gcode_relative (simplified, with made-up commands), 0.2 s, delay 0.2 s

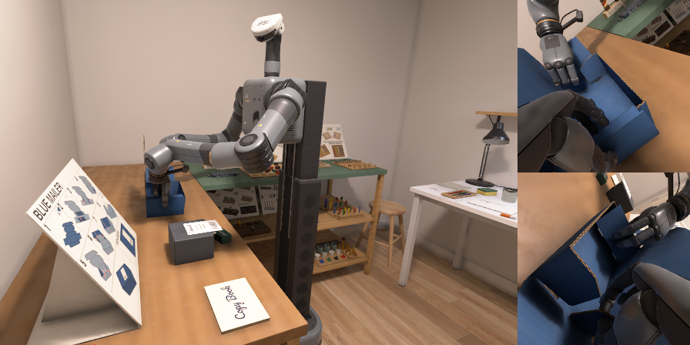R 506 -192 45, 43 -1 -90, 9 100 3, 0, tips 17 36 107, 24 50 108, 6 45 64, -14 43 56. L 482 32 55, 0 0 -100, 4 100 0, 38, tips 17 -33 124, 27 -87 125, 6 -87 125, -13 -41 65. Base. Camera 551 1112 452, -37 -89 -25, -93 37 4

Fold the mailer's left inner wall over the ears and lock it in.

T2 G91 G1 X-0.1 Y0.6 Z1.3 A0.0 B0.0 C0.0 S54.4
T2 M100 (thumb) 0.0 8.3 0.0
T2 M100 (index) 0.8 -6.7 0.0
T2 M100 (middle) 0.0 -5.4 0.0
